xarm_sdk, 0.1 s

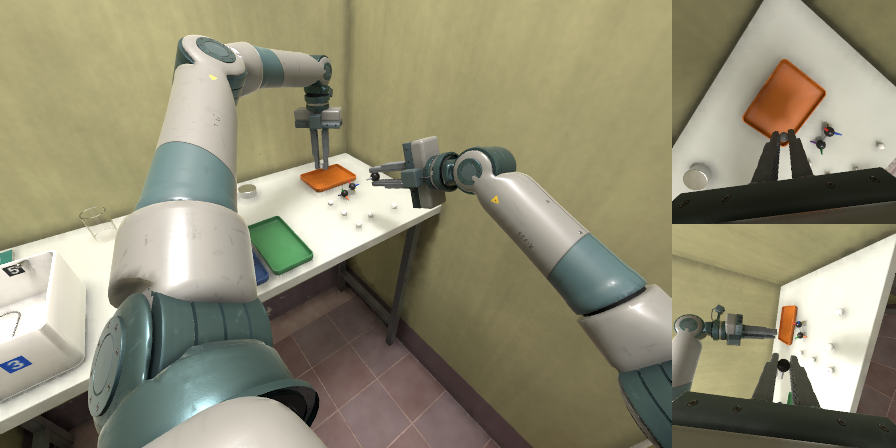R 523 504 947, 0 91 -42, -1 -42 -91, 21. L 529 759 877, 1 -5 -100, 70 -71 4, 16. Camera 102 75 1252, 46 65 -60, 82 -58 0
right.set_servo_cartesian([523.2, 503.7, 947.1, -114.9, 0.3, -0.1])
right.set_gripper_position(136)
left.set_servo_cartesian([529.1, 759.5, 877.5, 177.7, 1.5, 44.6])
left.set_gripper_position(103)

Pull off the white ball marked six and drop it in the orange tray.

right.set_servo_cartesian([523.0, 503.8, 947.1, -114.9, 0.3, 0.0])
right.set_gripper_position(0)
left.set_servo_cartesian([537.4, 782.1, 838.2, 180.0, -0.1, 49.1])
left.set_gripper_position(0)
